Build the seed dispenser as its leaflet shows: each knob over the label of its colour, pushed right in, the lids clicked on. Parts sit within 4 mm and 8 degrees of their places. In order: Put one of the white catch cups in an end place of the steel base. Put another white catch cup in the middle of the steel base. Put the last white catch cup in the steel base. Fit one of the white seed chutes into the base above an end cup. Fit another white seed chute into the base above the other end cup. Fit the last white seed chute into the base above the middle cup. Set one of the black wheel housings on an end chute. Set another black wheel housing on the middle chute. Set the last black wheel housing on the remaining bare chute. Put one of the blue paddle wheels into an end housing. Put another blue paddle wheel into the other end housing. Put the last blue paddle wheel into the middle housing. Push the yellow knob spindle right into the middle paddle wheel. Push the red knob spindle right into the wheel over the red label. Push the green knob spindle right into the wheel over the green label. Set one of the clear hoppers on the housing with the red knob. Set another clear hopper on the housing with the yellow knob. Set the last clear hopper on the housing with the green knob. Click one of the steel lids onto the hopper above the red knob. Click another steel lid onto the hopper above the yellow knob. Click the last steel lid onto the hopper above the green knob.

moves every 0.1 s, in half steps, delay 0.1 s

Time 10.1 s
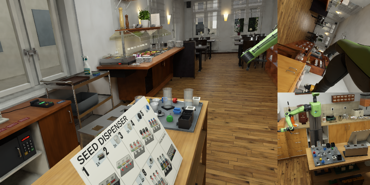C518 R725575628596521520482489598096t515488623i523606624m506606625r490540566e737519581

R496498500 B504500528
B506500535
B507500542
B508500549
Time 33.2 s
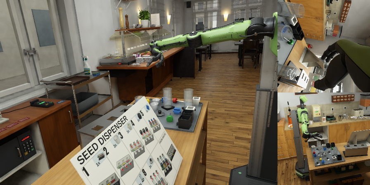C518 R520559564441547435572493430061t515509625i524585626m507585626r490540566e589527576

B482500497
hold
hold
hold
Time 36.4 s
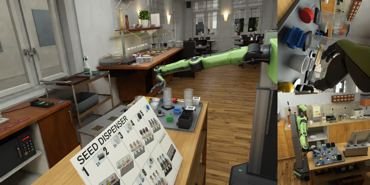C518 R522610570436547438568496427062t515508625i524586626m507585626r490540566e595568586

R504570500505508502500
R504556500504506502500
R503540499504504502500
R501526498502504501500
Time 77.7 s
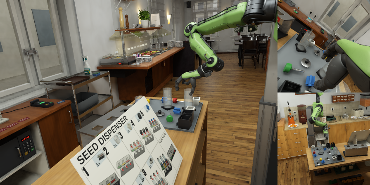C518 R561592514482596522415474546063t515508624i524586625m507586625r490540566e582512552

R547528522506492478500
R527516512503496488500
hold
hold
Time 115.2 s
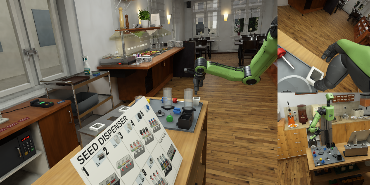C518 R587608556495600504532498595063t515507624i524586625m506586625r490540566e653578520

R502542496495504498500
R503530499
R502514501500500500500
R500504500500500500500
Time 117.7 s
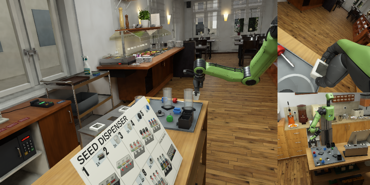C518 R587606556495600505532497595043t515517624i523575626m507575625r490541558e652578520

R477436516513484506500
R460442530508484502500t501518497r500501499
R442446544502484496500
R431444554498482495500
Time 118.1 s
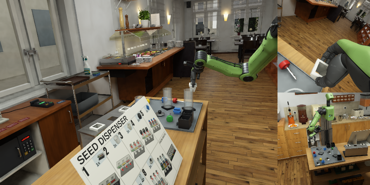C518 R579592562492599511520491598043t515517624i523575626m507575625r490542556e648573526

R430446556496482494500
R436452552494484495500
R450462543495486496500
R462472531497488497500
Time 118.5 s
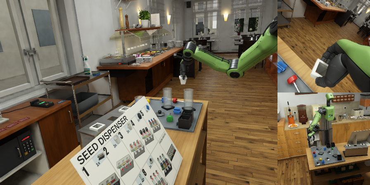C518 R567582572494600507509494599043t515517624i523575626m507575625r490543556e635568527

R479484517498492499500
hold
hold
hold
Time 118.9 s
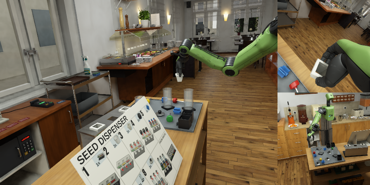C518 R564580575495600505505495600043t515517624i523575626m507575625r490543556e629565528

hold
hold
B500500506
B500500517
B500500531
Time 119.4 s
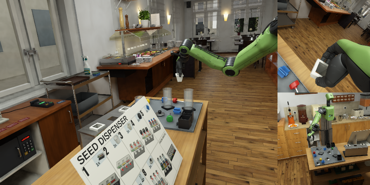C518 R562580574495600505504495600043t515517624i523575626m507575625r490543556e628565527

R497500497 B500500543
B500500553
B500500563
R501498498 B500500570
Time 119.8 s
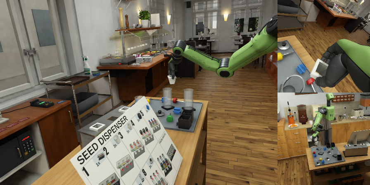C518 R546580562494600505493495600043t515517624i523575626m507575625r490543556e617565523

R499498497 B500500576
B500500579
B500500582
B500500580
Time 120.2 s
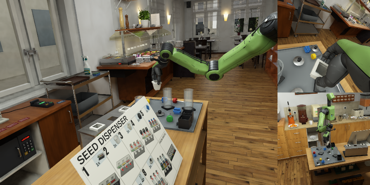C518 R518580533493600503472495596043t515517624i523575626m507575625r490543556e596565510

B500500578
B500500573
B500500567
B500500558
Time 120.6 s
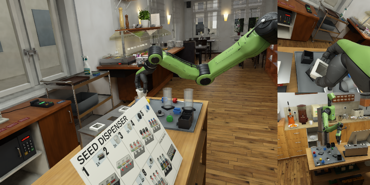C518 R495580493493600501449495586043t515517624i523575626m507575625r490543556e574565488

R502500501 B500500549
B500500537
B500500525
R499498502t500518497i500491498m499491498r500501500 B500500512
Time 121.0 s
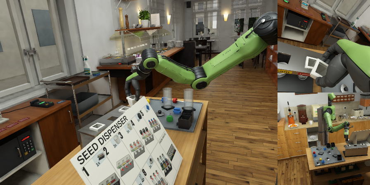C518 R487580470493600501438495578043t515517624i523575626m507575625r490543556e567565478

R500498504
hold
hold
R501500498
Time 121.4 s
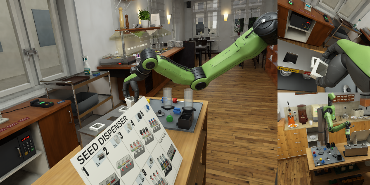C518 R486580469493600501437495578043t514517624i524574625m506575625r490543556e567565477

hold
hold
hold
R483502494499494497500
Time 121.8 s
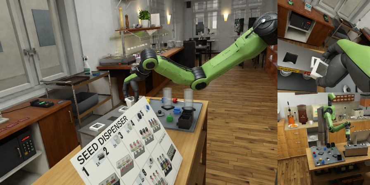C518 R486580469493600501437495578043t514517624i524574625m506575625r490543556e567565477

R462504487497486497500
R438504476496478494500
R427506471496472494500
R426506468497470497500
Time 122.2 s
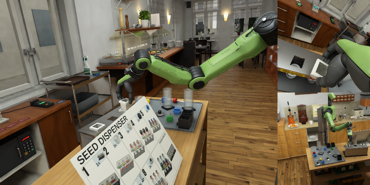C518 R477580466496600498429499570043t514517624i524574625m506575625r490543556e563563472

R431504468497472497500
R444502472498476499500t502518497
R459500479499482502500
R477500487499490502500
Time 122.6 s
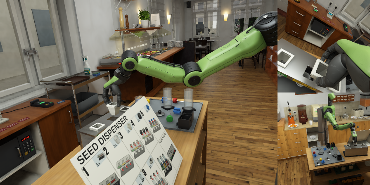C518 R464582460499600496417502556043t514517624i524574625m506575625r490543556e556555463

hold
hold
hold
R500518500
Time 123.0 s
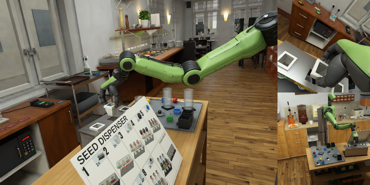C518 R462582459499600496415501553043t514517624i524574625m506575625r490543556e554554461

R500538500498502499500
R500552500
R500550500498502499500
R500540500
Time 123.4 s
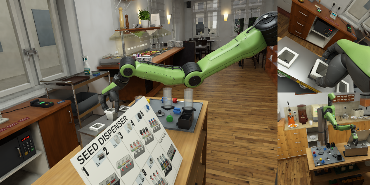C518 R462591459500600495416502554043t514517624i524574625m506575625r490543556e555556460

R500530500
R501522498
R500516500
R500508500
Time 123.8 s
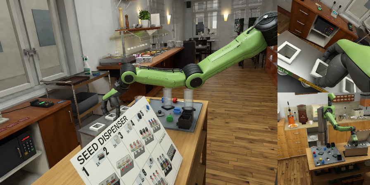C518 R462595459500600494416503554043t515516624i524574625m506574625r490543556e556557460

R500504500
hold
hold
Rt501509499i499496499m500496499
Rt500501500i500500501m500500501
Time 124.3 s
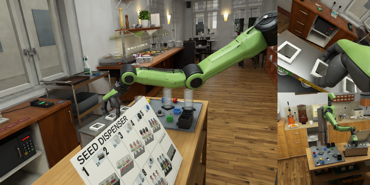C518 R462596459499600495416502554043t515516624i524574625m506574625r490543556e556557460

Rt500499500i500502500m500502500
Rt500498500i500503500m500503500
Rt500497500i500504500m500505500
Rt500493500i500508500m500510501r500499502
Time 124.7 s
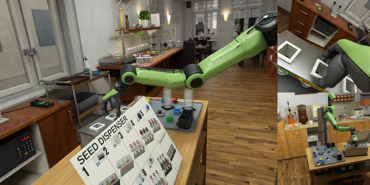C518 R462596459499600495416502554048t515513624i524577625m506575625r490543556e556557460

Ri500508500m500513501r500499505
Rt500497500i500507500m500512501r500499505
Ri500503500m500510501r500499505
Rt500501500r500499505
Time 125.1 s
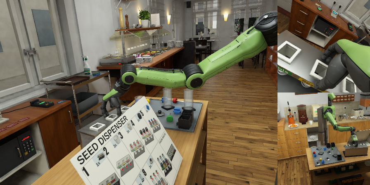C518 R462596459499600495416502554063t515507625i524585626m506585625r490542561e556557460

R498498499i500499500r500498504
R498486499r500499503
R498468499m500501500
R498450499m500496500
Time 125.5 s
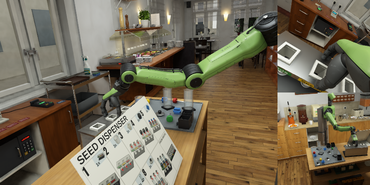C518 R462594459499600495416502554064t515508624i524585626m506591626r490540566e556557460

R501448507501500498500m500495500
R502458521503502497500
R502474543506502496500
R501484569510502493500
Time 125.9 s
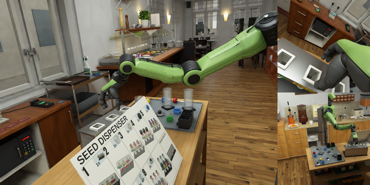C518 R463584463501600497417502555062t515508624i524585626m506586626r490540566e554553462

R504488592513502491500
R507488609514504489500
R512490618514504489500
R515490621515504491500
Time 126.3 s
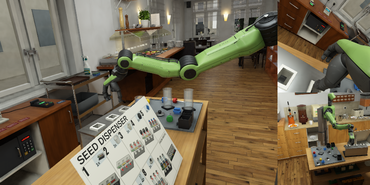C518 R464582482508600505418503557062t515508624i524585626m506586626r490540566e553549468

R517488622515504491500
R519488621512504492500
R521488613512504492500
R520490600511504496500
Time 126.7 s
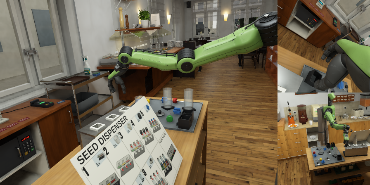C518 R468580508514598514420503560062t515508624i524585626m506586626r490540566e553542477

R518492581508502497500
R515492564508502497500
R510494540
R507498519
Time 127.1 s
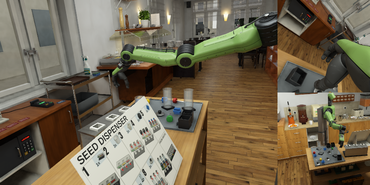C518 R471578524517597519421501561062t515508624i524585626m506586626r490540566e554538484

R501500503
hold
hold
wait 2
R500510500e500510500
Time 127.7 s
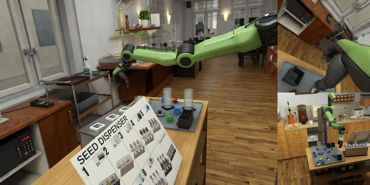C518 R472578525517597520421501562062t515508624i524585626m506586626r490540566e555537485

R501526498e500526500
R501542498e500540500
R500552500e501546498
R500552500e500546500
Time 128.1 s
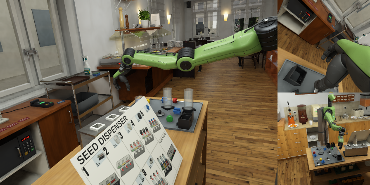C518 R472586525517596520421501562062t515508624i524585626m506586626r490540566e555544484

R500544500e500544500
R501542498e500544500
R500538500e500542500
R500528500e499536502
